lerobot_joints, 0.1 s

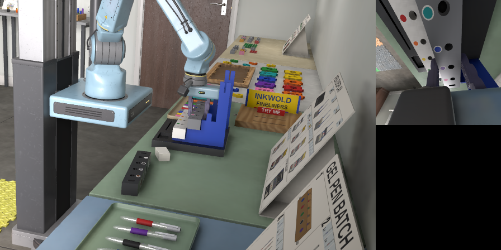R joints 61 36 35 115 -44 46 -110, 436 -257 92, 0 0 -100, 100 5 0, 36. Torso joints 470. Base. Camera 667 -1573 494, -17 93 -31, 97 21 9
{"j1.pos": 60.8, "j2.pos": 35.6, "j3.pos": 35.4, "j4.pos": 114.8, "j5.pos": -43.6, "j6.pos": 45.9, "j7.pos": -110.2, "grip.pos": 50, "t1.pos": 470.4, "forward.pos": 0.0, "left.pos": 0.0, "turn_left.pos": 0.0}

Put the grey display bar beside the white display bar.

{"j1.pos": 60.6, "j2.pos": 35.9, "j3.pos": 35.1, "j4.pos": 114.9, "j5.pos": -43.7, "j6.pos": 45.3, "j7.pos": -109.8, "grip.pos": 0, "t1.pos": 470.4, "forward.pos": 0.0, "left.pos": -0.2, "turn_left.pos": 0.0}
